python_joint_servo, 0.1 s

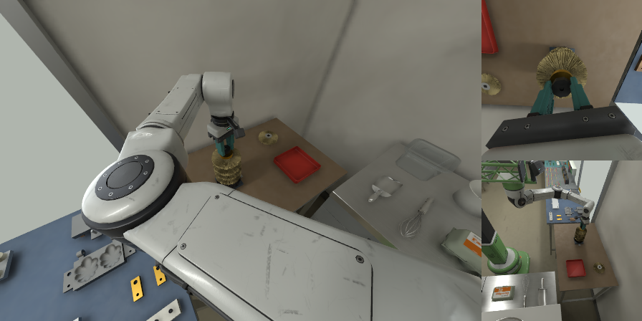R joints -39 81 91 74 -81 -87 -51, 890 -10 226, 0 1 -100, -27 96 1, 34. Torso joints 583. Base. Head -31 50. Camera 508 155 650, 55 -33 -77, -52 -86 0
arm.servo_j([-0.680, 1.410, 1.580, 1.292, -1.414, -1.521, -0.893])
arm.gripper.move(0.034)
torso.move(0.583)
base.move(0.000, 0.000, 0.000)
head.move(-0.541, 0.872)

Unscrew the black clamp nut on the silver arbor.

arm.servo_j([-0.686, 1.395, 1.559, 1.293, -1.402, -1.528, -1.358])
arm.gripper.move(0.000)
torso.move(0.582)
